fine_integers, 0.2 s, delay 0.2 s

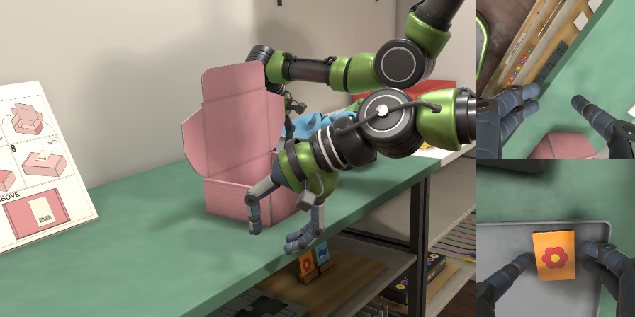R 602 -315 847, 0 0 -100, 11 99 0, 61, tips 0 -40 145, 12 38 147, -12 39 147. L 335 241 878, 47 -3 -88, 83 37 42, 38, tips 0 28 146, 12 -27 147, -12 -27 146. Base. Camera -4 892 1189, 50 -83 -26, -86 -50 -6
60214,-31512,84733,-1676,-31352,-42,6120,0,-3961,14537,1152,3849,14679,-1152,3888,14687,33504,24102,87794,15287,22273,3372,3754,0,2780,14575,1151,-2701,14662,-1152,-2668,14642,0,0,0

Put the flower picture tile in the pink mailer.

60188,-31447,83684,-1661,-31373,-43,5339,0,-3519,14536,1152,3387,14662,-1151,3427,14664,33503,24113,87787,15289,22278,3369,3776,0,2754,14567,1152,-2711,14656,-1151,-2642,14633,-6,0,-1
